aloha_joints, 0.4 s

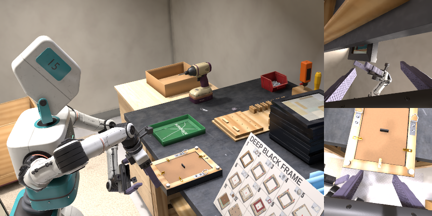R joints 136 39 -126 117 -75 60 -131, 463 -146 949, 32 11 -94, 33 -95 0, 84. L joints 52 29 -121 92 74 92 90, 401 18 884, 51 -53 68, 0 79 61, 128. Torso joints 270. Base. Camera 457 -1387 1872, 5 89 -45, 99 -10 -8
[0.899, 0.506, -2.108, 1.608, 1.287, 1.607, 1.577, 1.00, 2.379, 0.681, -2.192, 2.039, -1.302, 1.047, -2.283, 0.66, 0.270, 0.000, 0.000, 0.000]

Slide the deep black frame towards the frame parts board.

[0.899, 0.506, -2.108, 1.606, 1.287, 1.608, 1.579, 1.00, 2.236, 0.520, -2.136, 1.731, -1.270, 1.056, -2.394, 0.66, 0.270, 0.000, 0.000, 0.000]
